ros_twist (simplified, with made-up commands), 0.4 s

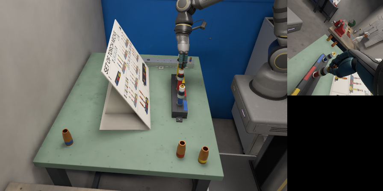R 422 0 170, 0 -1 -100, 10 99 -1, 1, tips 12 32 104, 21 45 105, 5 46 105. Base. Camera 506 747 627, 7 -76 -64, -100 -9 0

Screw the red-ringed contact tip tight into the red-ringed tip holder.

twist: {linear: {x: -0.002, y: 0.001, z: -0.002}, angular: {x: 0.00, y: -0.01, z: -2.00}}
gripper: {position: 0.000}
thumb: {thumb_x: 0.000, thumb_y: 0.000, thumb_z: 0.000}
index: {index_x: 0.000, index_y: 0.000, index_z: 0.000}
middle: {middle_x: 0.001, middle_y: -0.003, middle_z: 0.001}
cmd_vel: {linear: {x: 0.000, y: 0.000}, angular: {z: 0.000}}
